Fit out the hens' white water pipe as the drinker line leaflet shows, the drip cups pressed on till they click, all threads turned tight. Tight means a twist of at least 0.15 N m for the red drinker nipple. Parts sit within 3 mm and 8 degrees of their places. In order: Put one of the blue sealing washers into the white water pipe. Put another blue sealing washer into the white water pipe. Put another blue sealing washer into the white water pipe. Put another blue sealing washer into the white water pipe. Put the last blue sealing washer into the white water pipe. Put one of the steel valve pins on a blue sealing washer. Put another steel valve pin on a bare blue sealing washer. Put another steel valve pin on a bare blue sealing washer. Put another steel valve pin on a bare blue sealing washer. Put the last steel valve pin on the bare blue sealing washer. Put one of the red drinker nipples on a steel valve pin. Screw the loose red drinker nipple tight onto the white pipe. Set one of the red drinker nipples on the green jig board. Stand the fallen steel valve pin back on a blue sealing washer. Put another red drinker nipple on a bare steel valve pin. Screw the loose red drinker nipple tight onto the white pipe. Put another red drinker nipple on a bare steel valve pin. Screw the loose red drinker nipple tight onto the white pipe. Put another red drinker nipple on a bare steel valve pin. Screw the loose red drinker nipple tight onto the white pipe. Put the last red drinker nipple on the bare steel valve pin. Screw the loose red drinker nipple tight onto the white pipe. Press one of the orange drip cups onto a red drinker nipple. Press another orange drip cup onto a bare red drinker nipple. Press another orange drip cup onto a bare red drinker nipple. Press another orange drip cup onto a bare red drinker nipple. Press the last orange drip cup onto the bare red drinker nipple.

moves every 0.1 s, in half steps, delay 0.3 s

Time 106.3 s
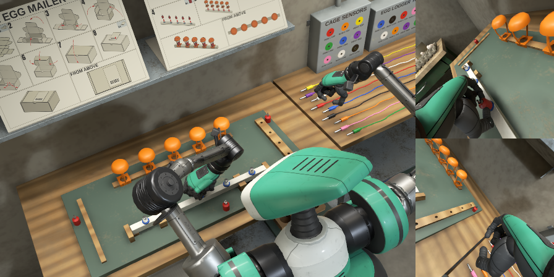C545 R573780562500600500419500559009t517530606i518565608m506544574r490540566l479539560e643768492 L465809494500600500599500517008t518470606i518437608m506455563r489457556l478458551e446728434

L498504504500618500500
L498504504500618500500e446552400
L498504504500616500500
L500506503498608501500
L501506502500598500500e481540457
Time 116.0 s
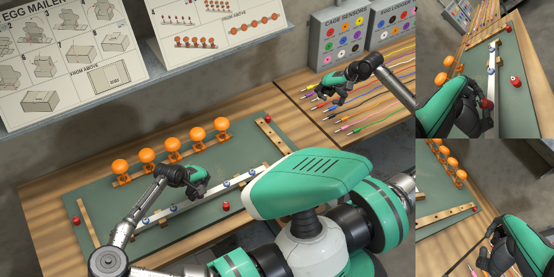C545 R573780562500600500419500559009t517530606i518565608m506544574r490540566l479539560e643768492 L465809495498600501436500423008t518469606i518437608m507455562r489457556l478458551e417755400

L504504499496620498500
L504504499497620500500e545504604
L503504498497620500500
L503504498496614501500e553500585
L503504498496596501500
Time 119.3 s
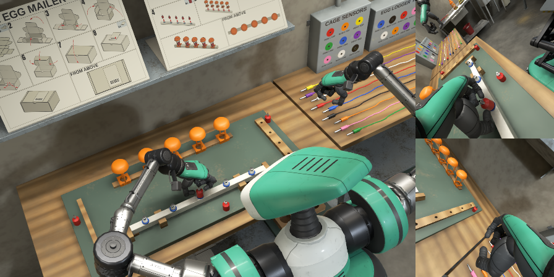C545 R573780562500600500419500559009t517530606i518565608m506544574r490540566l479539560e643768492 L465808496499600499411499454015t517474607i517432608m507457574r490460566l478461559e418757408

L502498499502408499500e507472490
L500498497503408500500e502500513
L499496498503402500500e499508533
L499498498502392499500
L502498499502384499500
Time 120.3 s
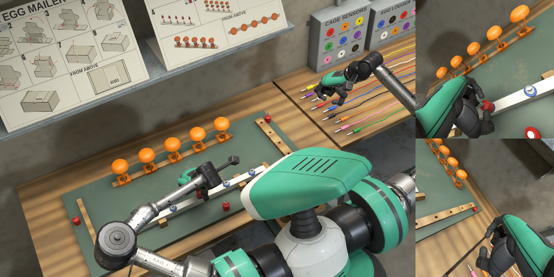C545 R573780562500600500419500559009t517530606i518565608m506544574r490540566l479539560e643768492 L464808495501600500567500425015t517475607i517432608m507457574r490460566l478460559e423745414

L506500498497380500500e580460568
L506500498497380500500e579464556
L506500498499388498500e564476542
L504504499499406498500e541494532
L503508500499432498500e543484521
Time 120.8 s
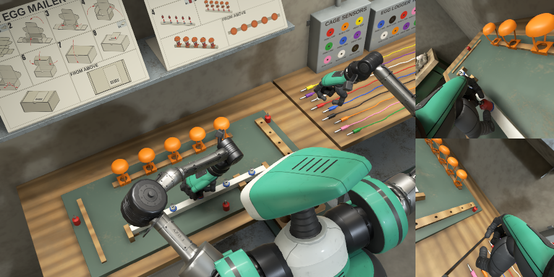C545 R573780562500600500419500559009t517530606i518565608m506544574r490540566l479539560e643769493 L465808494500600501598500522015t517475607i517432608m507457574r490460566l478460559e440736436

L500506500500466500500e533480508
hold
hold
hold
L500500500t501495500i501505500
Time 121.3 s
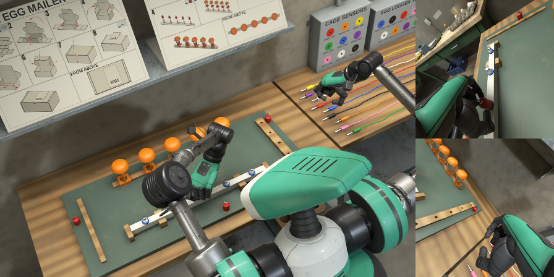C545 R573780563500600500419500559009t517530606i518565608m506544574r490540566l479539560e643768492 L465809495500600500558500581015t517475607i517432608m507457574r490460566l478460559e453731443

hold
Li500505500
Lt500498500i500500499
Lt499502499i500502499
Lt500497498i501507497m500500498r500500498l501500499
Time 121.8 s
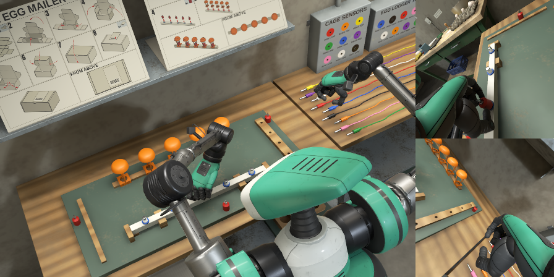C545 R573780562500600500419500559009t517530606i518565608m506544574r490540566l479539560e643768492 L465809494500600500559500581010t518471607i518435608m507457574r490460566l478460559e453730443

Lt501492496i502511495m500500497r500500497l501500497
Lt501489495i502512494m500500497
L500500500500510500500t501489495i502512494m500500497r500500497
L500500500500534500500t501488495m500500497r500500497l501499498
L500500500500564500500m500500497l501499498
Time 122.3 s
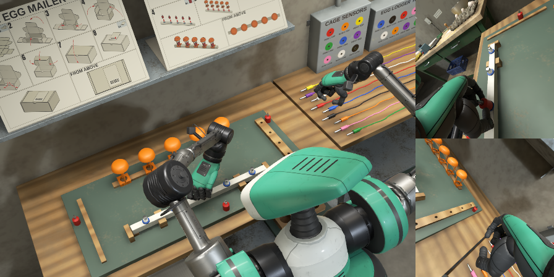C545 R573780562500600500419500559009t517530606i518565608m506544574r490540566l479539560e643768492 L465809494500600500559500581008t518470606i518438607m507457571r490460564l479460557e453730443

L497500500500592500500i502513494m500500497r500500497l500500498e487476465
L497500500499610498500m500500497l500500498e460488453
L496502501498618501500m500500497r500499497l500500498e432512446
L496502501498618501500e410536439
L494502502500616500500m500499498r500499498l500499498e411542427
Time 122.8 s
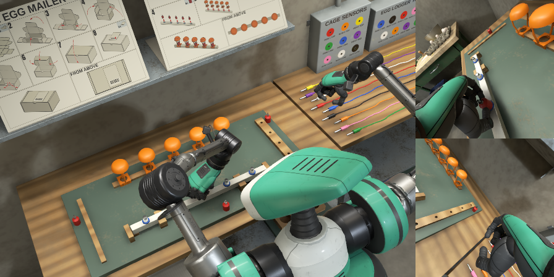C545 R573780562500600500419500559009t517530606i518565608m506544574r490540566l479539560e643768492 L465809494500600500591500542007t517469606i518437608m507457567r490460560l479460554e452728439

L495502504500616500500
L495502504498616501500i503513493r500499498e419560408
L494502505498616501500
L494504505498616501500
L496504505500614500500m500499499r500498499e461556417
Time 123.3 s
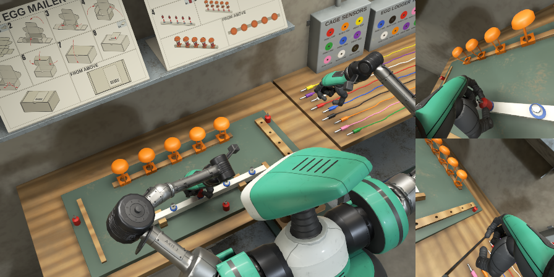C545 R573780562500600500419500559009t517530606i518565608m506544574r490540566l479539560e643768492 L465809494500600499581499441008t517469606i518437608m507456564r490459557l478459552e432734421

L496504505500606500500
L498506504500598500500
L498506504497594500500
L500506503497592500500e495516504
L500504503499592498500
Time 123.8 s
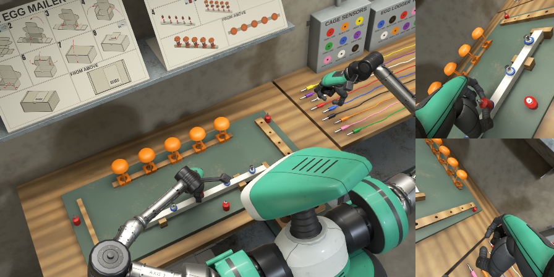C545 R573780562500600500419500559009t517530606i518565608m506544574r490540566l479539560e643768492 L465809495499600500495500400008t517469606i519437608m507455563r490457556l478459551e419750400

L501504502499596498500
L501504502496602498500e502524560
L503504500496610498500
L506504501496614498500e520514595
L506504501496618498500
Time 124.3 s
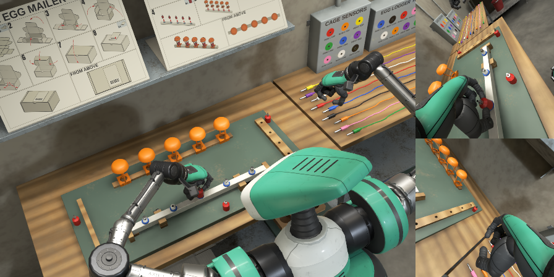C545 R573780562500600500419500559009t517530606i518565608m506544574r490540566l479539560e643768492 L465809496498600501423500436008t517469606i519437608m507455563r490457556l478459551e417756402

L504504499496620501500e541506606
L504504499496620501500
L503504498496616501500e553500592
L503502498496602501500
L502502499496580501500
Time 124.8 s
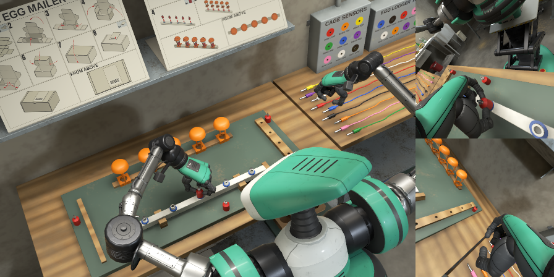C545 R573780562500600500419500559009t517530606i518565608m506544574r490540566l479539560e643768493 L465809496499600502405499532008t517469606i519437608m507455563r490457556l478459551e423760424

L502502499497548500500
L500502500498520501500
Lt503489495
hold
Lt502491496i501511495
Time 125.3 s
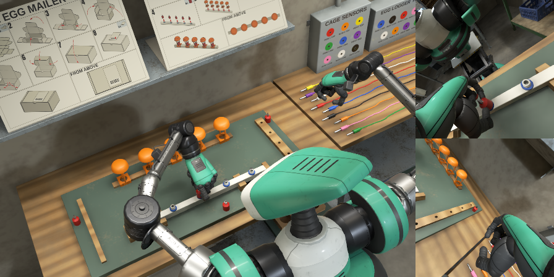C545 R573780562500600500419500559009t517530606i518565608m506544574r490540566l479539560e643768492 L466809496501600501448499585008t517469606i519437608m507455563r490457556l478459551e432760440

Lt501497499i500504499
Lt499500500i500499500
Lt499501500
Lt499503500i500498500
Lt500504501i500498500
Lt500505500i500496500
Lt500503500
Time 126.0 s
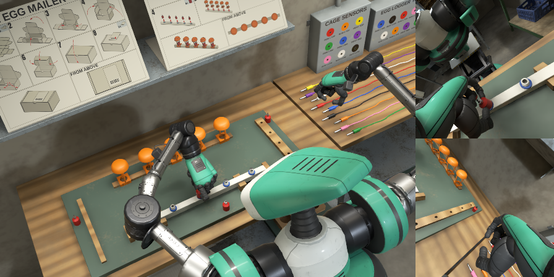C545 R573780562500600500419500559009t517530606i518565608m506544574r490540566l479539560e643768492 L466810496500600501448499586010t517470606i519435608m507455563r490457556l478459551e433760440

Li499498500m500501504r500501502l500501502
Lm500501506r500502506l500501503
L502498499500496500500r500502504
L500494500500474500500i499500500m500500506r500503504l501501505e490492487
L498490501500446500500m500500505r500502504
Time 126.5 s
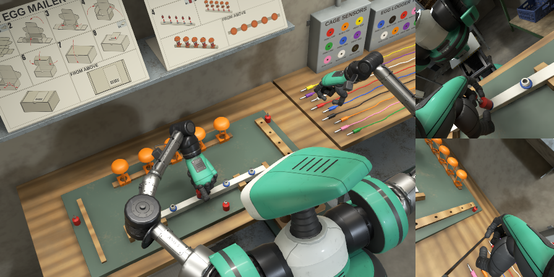C545 R573780562500600500419500559009t517530606i518565608m506544574r490540566l479539560e643768492 L466810496500600501448499586016t517475606i519432608m507456565r490457557l478459552e433760440

L498492501502416499500m500501505l501501504e464496452
L498496501502396499500l500500502e454498427
L496498501502384499500r500500502l500500502
L494500499502382499500e453496400
L496500498502380499500r500499501
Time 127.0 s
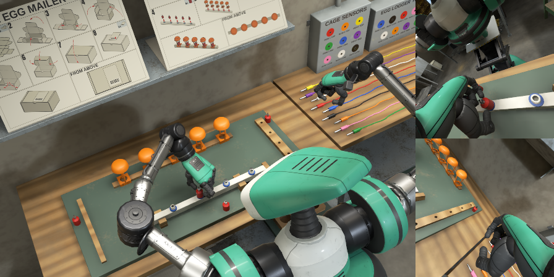C545 R573780563500600500419500559009t517530606i518565608m506544574r490540566l479539560e643769493 L466808496499600500417499555016t517475606i517432608m507457573r490461564l479461558e429759435

L496498498503382500500r500499501e472486401
L499498498503386500500
L499498498504392499500e493476423
L499498498504398499500
L499498498502404499500
